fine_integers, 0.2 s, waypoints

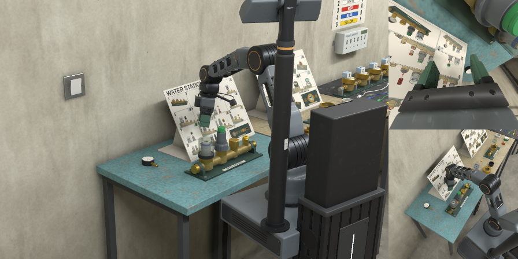R 532 14 153, 2 15 -99, -83 56 6, 67. Camera -1162 1212 885, 78 -53 -35, -56 -83 0
53228,1440,15286,-14292,26899,1815,6680

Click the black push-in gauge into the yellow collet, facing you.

54144,6442,16766,-17040,24759,2482,6680
